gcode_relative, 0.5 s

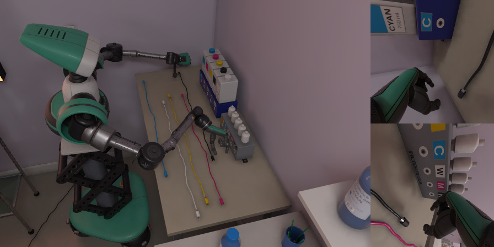R 618 -267 65, -5 -74 -67, 100 -7 0, 24, tips 15 18 125, 15 71 126, 6 43 74, -10 40 66, -21 39 60. L 615 503 80, 3 77 -64, -100 5 2, 21, tips 15 -21 124, 15 -71 125, 6 -43 74, -10 -40 66, -21 -39 60. Base. Camera 237 -1101 1138, 17 69 -70, 97 -24 -1

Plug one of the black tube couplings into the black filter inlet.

T1 G91 G1 X1.8 Y-0.5 Z-4.8 A-0.5 B0.2 C0.0 S4.3
T1 M100 (thumb) 0.2 16.0 -3.9
T1 M100 (index) 1.4 -14.8 -4.3
T1 M100 (middle) 0.1 -0.1 -1.7
T1 M100 (ring) 0.0 0.1 -1.3
T1 M100 (little) -0.4 0.7 -2.8
T2 G91 G1 X11.9 Y-0.6 Z-18.6 A0.0 B0.0 C0.0 S3.0
T2 M100 (thumb) -0.1 -3.1 -1.1
T2 M100 (index) 0.3 7.7 -1.0
T2 M100 (middle) 0.0 0.1 -1.0
T2 M100 (ring) 0.0 0.3 -0.9
T2 M100 (little) -0.3 1.1 -0.1
